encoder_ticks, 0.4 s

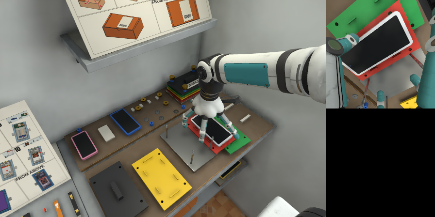R joints 12 2 117 -4 61 -98, 474 -101 90, -1 -6 -100, 3 100 -6, 129, tips 0 -72 147, 112 -37 129, 43 59 147, -43 59 147, -113 -37 129. Torso joints 534. Base. Camera 186 309 648, 57 -42 -70, -60 -80 -1
2180,2073,3377,2000,2743,934,129,0,-72,147,112,-37,129,43,59,147,-43,59,147,-113,-37,129,534,0,0,2048

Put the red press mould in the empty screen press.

2189,2080,3385,1989,2722,935,130,0,-73,147,112,-37,129,43,59,147,-43,59,147,-112,-37,129,534,0,0,2048
